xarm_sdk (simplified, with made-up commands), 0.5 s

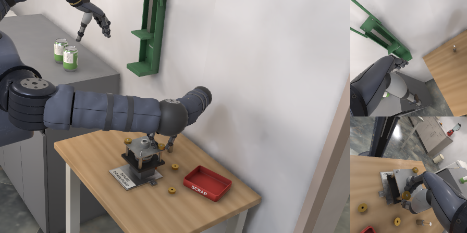R 537 -177 132, 0 0 -100, -68 73 0, 25, tips 16 27 124, 24 67 125, 6 66 125, -10 43 56, -22 41 51. L 479 181 403, 0 0 -100, -100 0 0, 96, tips 15 12 123, 21 -106 124, 4 -106 125, -13 -107 122, -28 -104 102. Camera -302 -1082 958, 61 62 -50, 76 -64 12
right.set_servo_cartesian([536.6, -177.5, 131.7, -179.9, 0.0, -137.1])
right.set_gripper_position(218)
right.move_thumb(16.1, 26.8, 124.2)
right.move_index(24.2, 66.6, 125.1)
right.move_middle(6.2, 66.1, 124.9)
right.move_ring(-10.0, 43.2, 55.7)
right.move_little(-21.7, 41.5, 50.9)
left.set_servo_cartesian([478.7, 180.7, 403.0, 179.9, 0.0, -90.0])
left.set_gripper_position(850)
left.move_thumb(15.1, 12.0, 123.1)
left.move_index(21.1, -105.7, 124.2)
left.move_middle(4.0, -106.2, 125.3)
left.move_ring(-12.5, -106.9, 121.5)
left.move_little(-28.1, -104.4, 102.2)

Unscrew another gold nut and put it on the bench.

right.set_servo_cartesian([536.2, -178.7, 131.5, -179.9, 0.2, -194.4])
right.set_gripper_position(234)
right.move_thumb(16.2, 26.4, 124.2)
right.move_index(24.2, 67.2, 125.2)
right.move_middle(6.2, 67.1, 124.9)
right.move_ring(-9.9, 41.4, 61.6)
right.move_little(-21.8, 41.3, 54.5)
left.set_servo_cartesian([478.4, 181.0, 402.9, 179.9, 0.0, -90.0])
